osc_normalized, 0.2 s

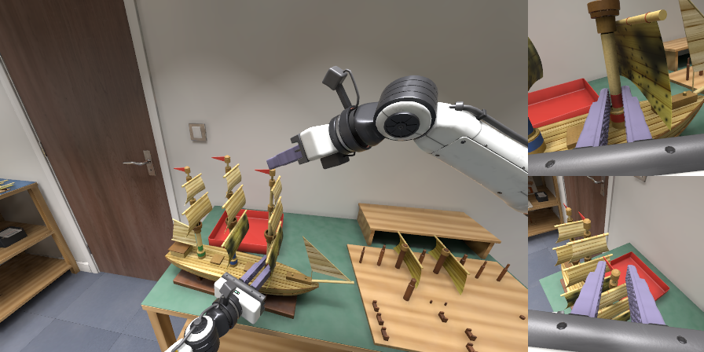R 586 -113 470, 74 44 -50, 51 -86 0, 30. L 611 -95 132, 74 -66 -9, -66 -75 0, 18. Base. Camera 161 -14 624, 91 -14 -40, -15 -99 0

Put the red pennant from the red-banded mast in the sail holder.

[0.000, 0.000, 0.000, 0.000, 0.000, 0.000, 0.53, 0.000, 0.000, 0.000, 0.000, 0.000, 0.000, 1.00, 0.000, 0.000, 0.000]
